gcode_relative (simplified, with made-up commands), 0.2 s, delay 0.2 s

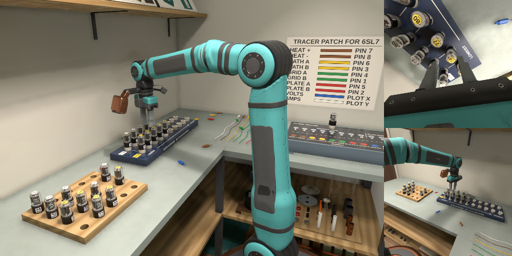R 548 -375 146, 0 0 -100, -75 66 0, 42. Base. Camera 227 745 514, 11 -94 -33, -99 -11 -2

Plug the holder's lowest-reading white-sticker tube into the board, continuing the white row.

G91 G1 X14.4 Y43.6 Z-0.3
